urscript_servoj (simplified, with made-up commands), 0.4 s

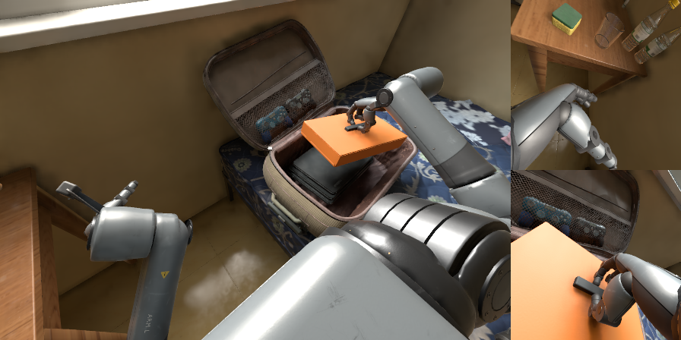R joints -38 54 49 113 63 -71 10, 330 -659 295, -2 1 -100, 90 -43 -2, 4, tips 16 31 108, 25 59 110, 6 45 63, -14 43 56. L joints 6 2 -46 125 -37 -101 156, 498 58 315, 84 -35 -42, -5 -81 58, 96, tips 17 13 122, 29 -106 123, 6 -107 125, -18 -107 121. Torso joints 472. Base. Head -38 50. Camera 112 -50 722, 51 -40 -77, -62 -79 0
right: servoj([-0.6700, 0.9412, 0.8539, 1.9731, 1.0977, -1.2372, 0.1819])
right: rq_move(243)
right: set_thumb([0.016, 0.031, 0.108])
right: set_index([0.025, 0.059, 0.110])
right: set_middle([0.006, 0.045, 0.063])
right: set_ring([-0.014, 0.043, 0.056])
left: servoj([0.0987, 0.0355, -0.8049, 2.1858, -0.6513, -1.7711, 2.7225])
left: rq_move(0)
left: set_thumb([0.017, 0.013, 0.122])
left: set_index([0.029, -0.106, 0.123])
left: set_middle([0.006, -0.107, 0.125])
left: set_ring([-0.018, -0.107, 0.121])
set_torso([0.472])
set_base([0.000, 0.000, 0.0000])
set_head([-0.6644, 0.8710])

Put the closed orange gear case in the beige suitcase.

right: servoj([-0.6367, 0.9822, 0.8489, 1.8924, 1.1642, -1.2291, 0.0785])
right: rq_move(255)
right: set_thumb([0.020, 0.048, 0.099])
right: set_index([0.024, 0.043, 0.099])
left: servoj([0.0956, 0.0379, -0.8043, 2.1895, -0.6506, -1.7692, 2.7226])
set_head([-0.6629, 0.8710])
